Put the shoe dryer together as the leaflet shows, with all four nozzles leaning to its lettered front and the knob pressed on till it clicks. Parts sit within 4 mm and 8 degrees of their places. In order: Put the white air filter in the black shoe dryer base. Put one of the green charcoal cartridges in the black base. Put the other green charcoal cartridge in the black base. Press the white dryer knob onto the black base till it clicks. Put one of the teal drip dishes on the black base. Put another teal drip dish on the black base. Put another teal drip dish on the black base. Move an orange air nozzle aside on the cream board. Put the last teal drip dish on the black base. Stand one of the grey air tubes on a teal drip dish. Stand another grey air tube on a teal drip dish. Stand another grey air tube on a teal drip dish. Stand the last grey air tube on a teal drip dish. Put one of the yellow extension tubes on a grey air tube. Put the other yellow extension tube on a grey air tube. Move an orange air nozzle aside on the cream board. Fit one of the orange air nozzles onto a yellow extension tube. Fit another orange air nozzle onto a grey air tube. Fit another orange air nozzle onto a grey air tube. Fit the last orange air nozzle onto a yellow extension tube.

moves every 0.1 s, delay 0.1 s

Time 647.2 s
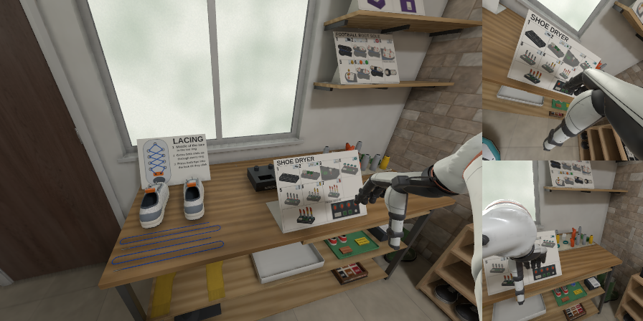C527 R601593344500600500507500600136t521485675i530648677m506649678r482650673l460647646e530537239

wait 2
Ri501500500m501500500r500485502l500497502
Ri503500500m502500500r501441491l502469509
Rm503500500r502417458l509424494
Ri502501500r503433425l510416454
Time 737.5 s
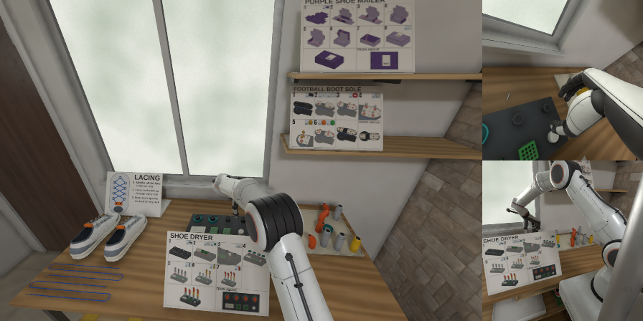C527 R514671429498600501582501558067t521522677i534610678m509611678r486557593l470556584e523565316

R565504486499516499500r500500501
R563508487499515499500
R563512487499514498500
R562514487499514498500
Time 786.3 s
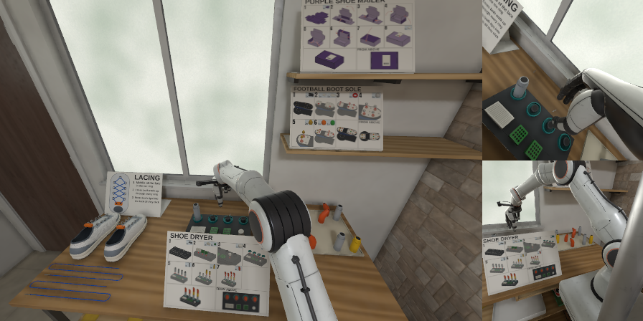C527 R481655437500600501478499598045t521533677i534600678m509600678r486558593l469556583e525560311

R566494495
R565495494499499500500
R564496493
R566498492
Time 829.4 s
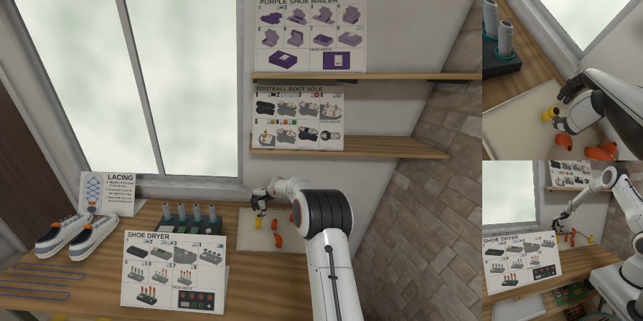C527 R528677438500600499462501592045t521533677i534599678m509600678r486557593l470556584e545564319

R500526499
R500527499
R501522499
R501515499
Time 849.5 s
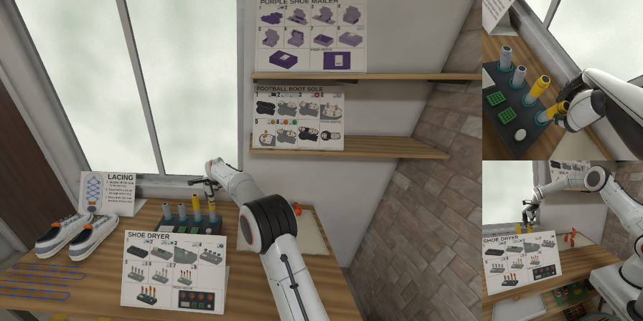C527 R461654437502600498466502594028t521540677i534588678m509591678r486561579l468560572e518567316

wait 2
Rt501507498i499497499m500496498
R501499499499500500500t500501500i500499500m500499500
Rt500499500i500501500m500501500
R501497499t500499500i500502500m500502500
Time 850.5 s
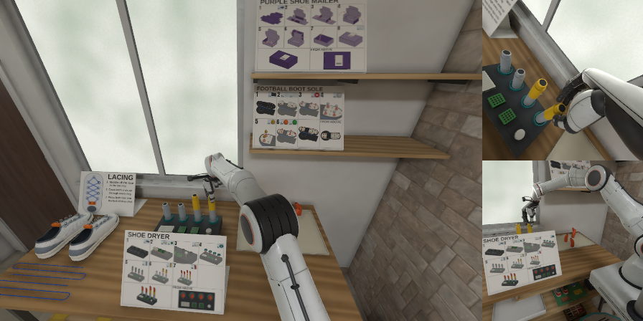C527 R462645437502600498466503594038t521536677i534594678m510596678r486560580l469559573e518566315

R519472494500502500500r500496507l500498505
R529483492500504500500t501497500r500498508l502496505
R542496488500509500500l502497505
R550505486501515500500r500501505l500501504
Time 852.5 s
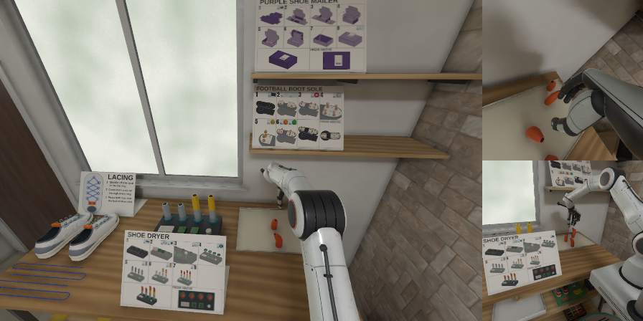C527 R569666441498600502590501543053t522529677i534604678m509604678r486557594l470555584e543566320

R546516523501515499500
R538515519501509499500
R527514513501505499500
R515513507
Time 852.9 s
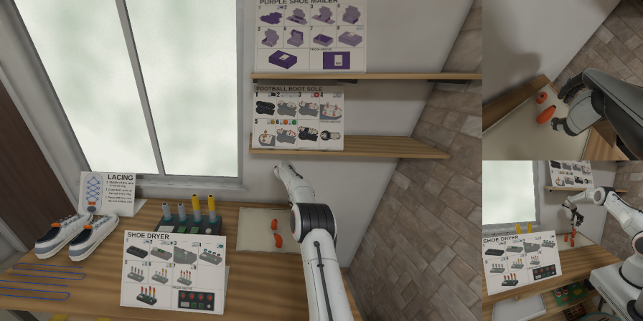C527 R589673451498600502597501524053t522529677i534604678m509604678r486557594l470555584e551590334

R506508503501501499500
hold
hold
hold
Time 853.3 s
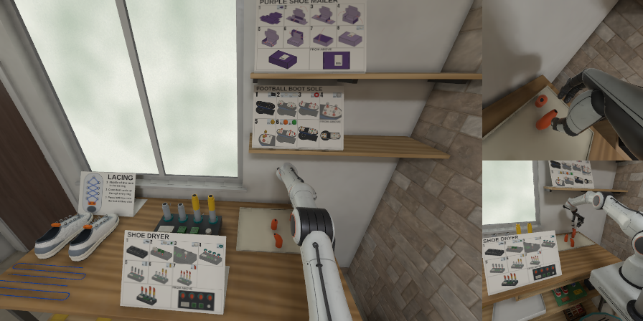C527 R590676452499600503597500523053t522529677i534604678m509604678r486557594l470555584e552592335

hold
hold
R499499499
hold
R499499499
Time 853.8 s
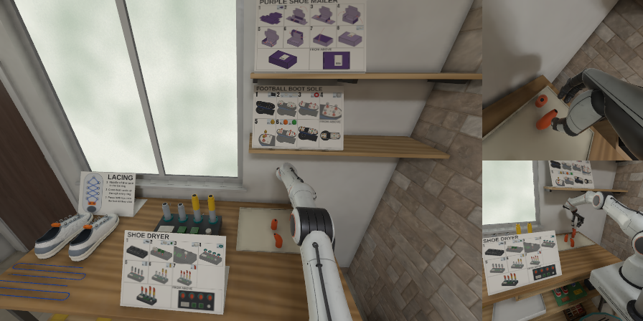C527 R590676452499600503597500523053t522529677i534604678m509604678r486557594l470555584e551592335

hold
hold
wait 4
R498508499501499500500
R494518500
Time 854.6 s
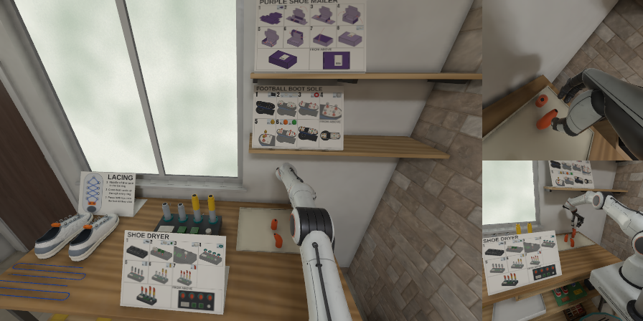C527 R589677452499600504597500524053t522529677i534604678m509604678r486557594l470555584e551592335

R491527499
R489533499
R490534498
R491530498
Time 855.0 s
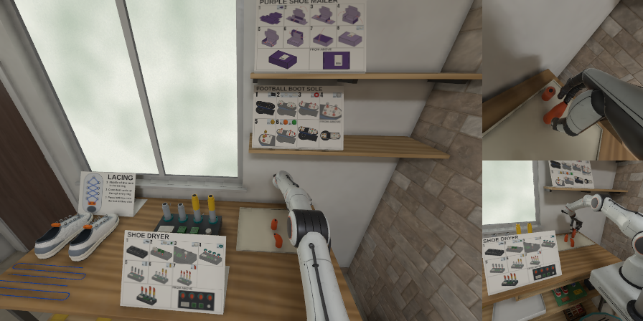C527 R586689452499600504597500524053t522529677i534604678m509604678r486557594l470555584e550596337

R493523498
R495516499
R498507499
R499501499
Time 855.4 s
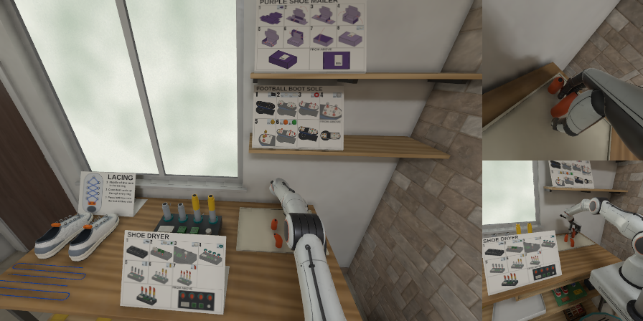C527 R583698452499600504597500524053t522529677i534604678m509604678r486557594l470555584e549601338

hold
hold
Rt500504500i500497500m500497500
Rt500506500i500495500m500495500
Ri500495500m500495500
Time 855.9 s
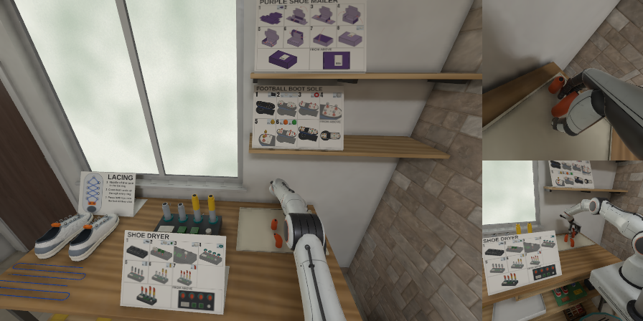C527 R583698452499600504597500524047t522533677i534601678m509601678r486557594l470555584e548601338

Rt500505500i500495500m500495500
Rt500505500i500495500m500495500
Rt499505500i500495500m500495500
Rt499505500i500495500m500495500
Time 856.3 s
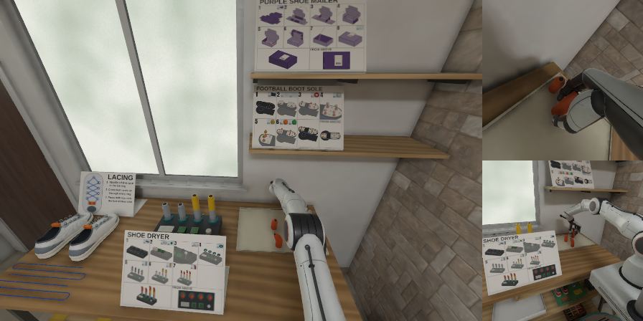C527 R583698452499600504597500524035t522538677i534595678m509595678r486557594l470555584e548601338

Rt500505500i500495500m500495500
Rt500500499i500495500m500499500
Rt500500499i500495500
Ri500494500
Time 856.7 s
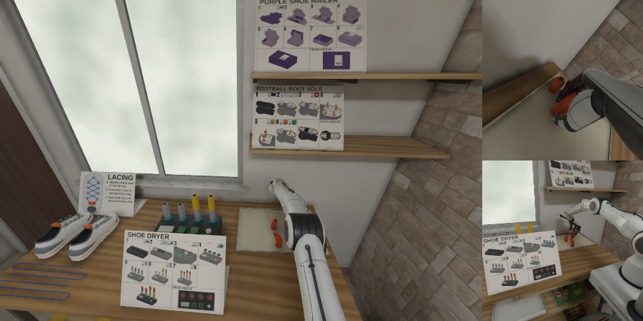C527 R583698452499600504597500524029t521540677i534589678m509592678r486557594l470555584e548601338

Rt500505499i500499499m500497499
Rt501511498i499498499m500494498r500501497l500501497
Rt502517496i499496498m500493497r500500496l501500496
R501497499t501514497r500500496l501501496
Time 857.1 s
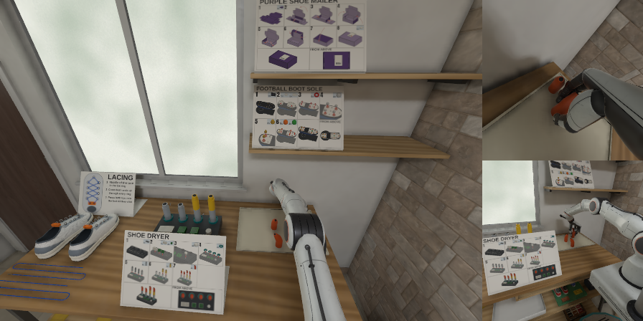C527 R583698452499600504597500524026t521542676i534588678m509591678r486557591l470556582e548601338

R501486499t501510498m500495498r500500496l501501496
R500473498i499496499r500500496
R497461496t501511497m500494498r500501496l500501497
R493457492500501500500t501510498m500495499r500501496l500501497
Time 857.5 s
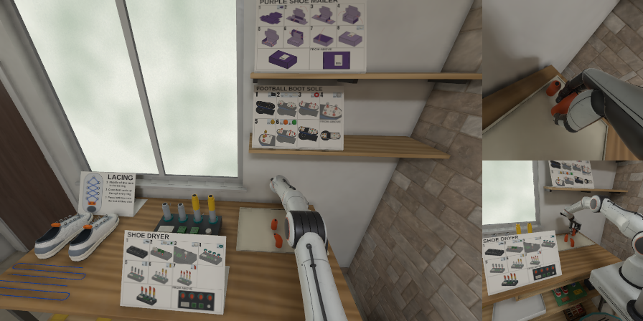C527 R583691452499600504597500524026t521542677i534588678m509591678r486557587l470557578e548597337

R485457483500504500500t501511497r500501496l500501497
R476462474499507500500m500494498r499501496l500501497
R467469466499511500500t501512497i499494498m500493497l500501497
R460476461499514500500t501513497r499502498
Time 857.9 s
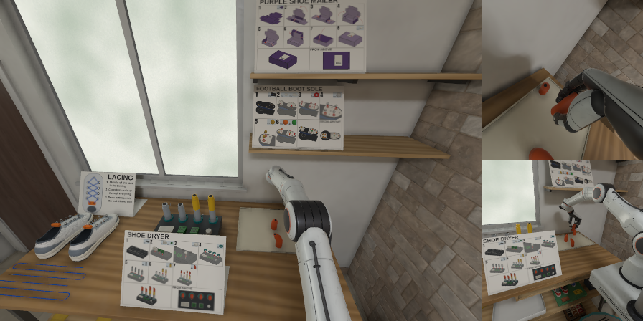C527 R575674444499600505599500517026t522542676i534588678m509591678r486558582l469559574e545582331

R455484461498516500500t501514496i499493498m500492497l500501499
R450490465498516500500i499494498r500502499
R446499472498515501500r500502499
R442506478498515501500
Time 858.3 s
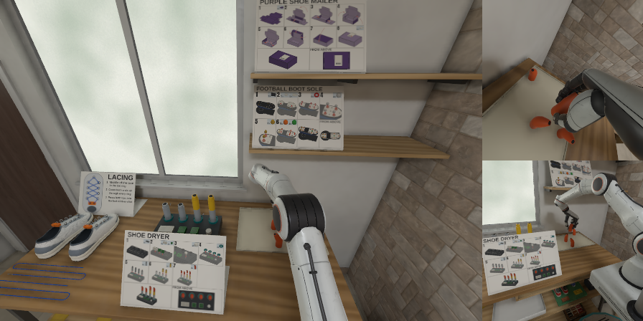C527 R552668427501600506600500491026t522542676i534587677m509591678r486561580l469560572e534572324

R441515485498515501500
R444522490498515501500
R452530493498512501500
R462536495499508501500
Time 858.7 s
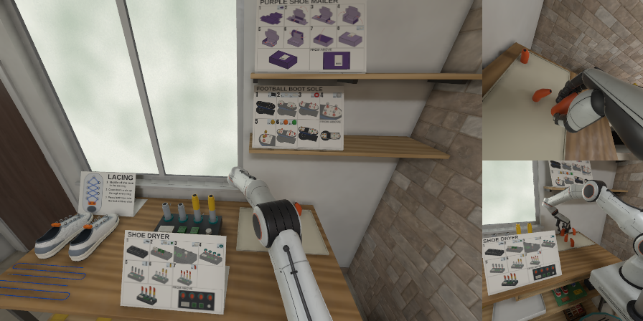C527 R531674423502600505596499472026t522542676i534587677m509591678r486561580l469560572e525580327

R476541497499504501500
R487542498
R497532499
R500522499
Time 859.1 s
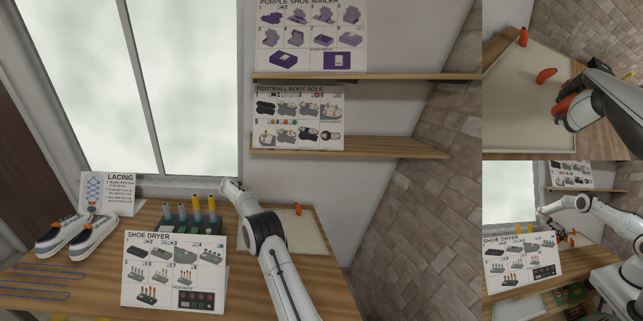C527 R522693422503600503594499467026t522542676i534587677m509591678r486561580l469560572e518596332

R501511499
Rt500512497i499495499m499494498
Rt501514497m499493498
Rt500510498i499496499m500495498
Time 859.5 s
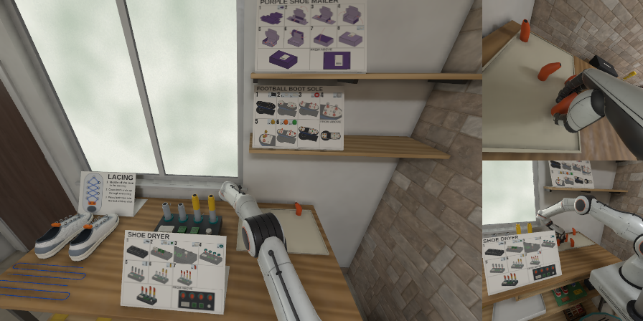C527 R522696422502600503594499467026t522542676i534588678m509591678r486561580l469560572e518597333

hold
hold
R502499499
hold
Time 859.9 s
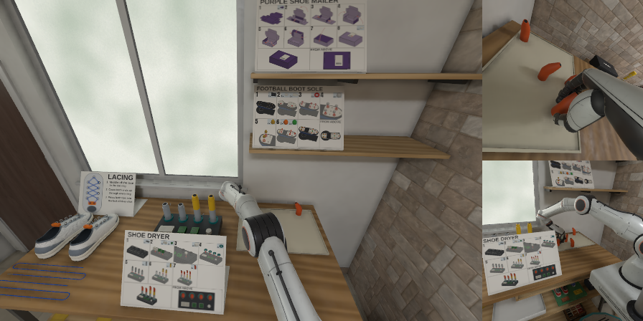C527 R522696422502600503594500467026t521542677i534588678m509591678r486561580l469560572e518597333

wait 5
R501500499
R502502498500500501500
R503503498
R503503499
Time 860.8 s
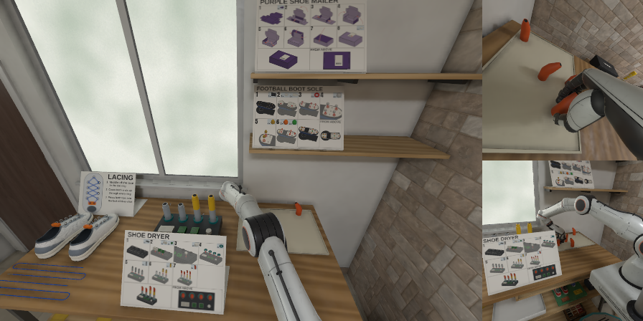C527 R522696422501600503594500467026t521542677i534588678m509591678r486561580l469560572e519597333

R501503499
R501503499
R501502499
hold
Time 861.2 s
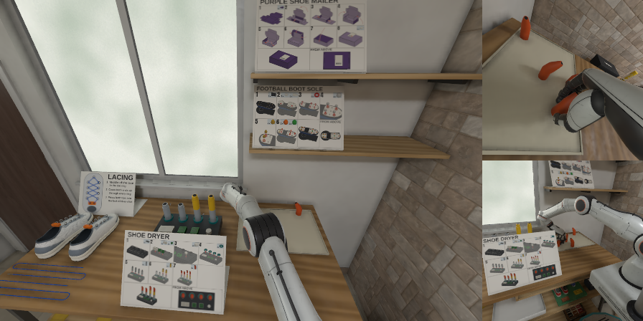C527 R522698422501600503594500467026t521542677i534588678m509591678r486561580l469560572e519597333

hold
Rt501508498i500497499m500496499
Rt500503500i500499500m500499500
Rt500499500i500501500m500501500
Rt500499500i500501500m500501500
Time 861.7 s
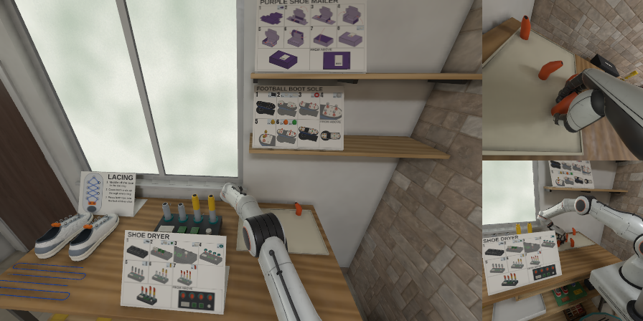C527 R523698422501600503594500467027t521541677i534588678m509592678r486561580l469560572e519597333

Rt500498500i500502500m500502500
R501498499t500498500i500502500m500502500
R504487497t500494500i500507500m500505500r500499502l500499502
R507474495t500490500i500512500m500510500r500500505l500500504
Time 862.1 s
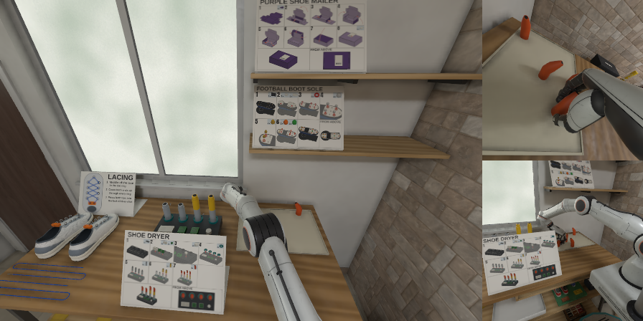C527 R523698422501600503594500467031t521539677i534590678m509594678r486561580l469560572e519597333

R512460494t500490500i500512500m500509500r500499506l500498505
R516454494t500494500r500499504l501497508
R521456500499496501500r500496506
R526463506499491500500r500498507l501498504
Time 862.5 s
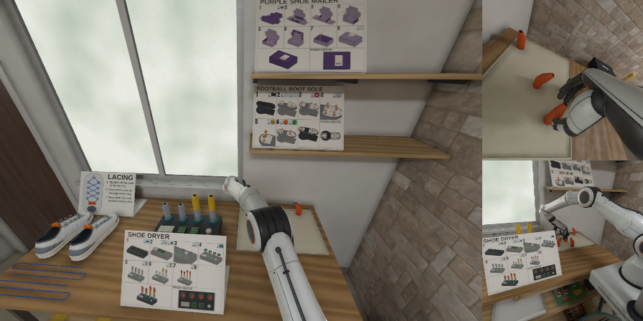C527 R528681420500600504595501468054t521529677i534604678m509604678r486559586l469556580e523582328

R531475513499487499500r500498505l501500502
R532484519499483499500r500500503l501500502
R536492524500479499500r500500502
R537497527500477499500
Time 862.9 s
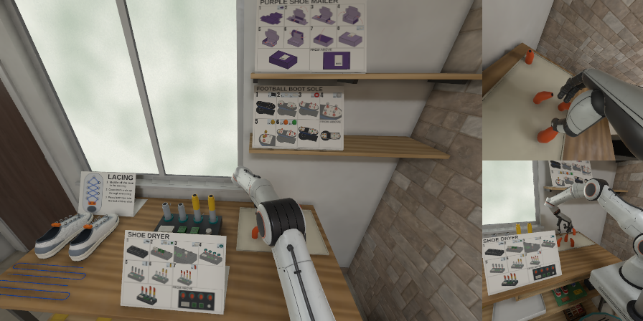C527 R539672426500600502599501486055t521528677i534604678m509604678r486557593l470556583e528578327

R538499528500476499500
R538499530501475499500
R538499530501475500500
R537499529501476500500
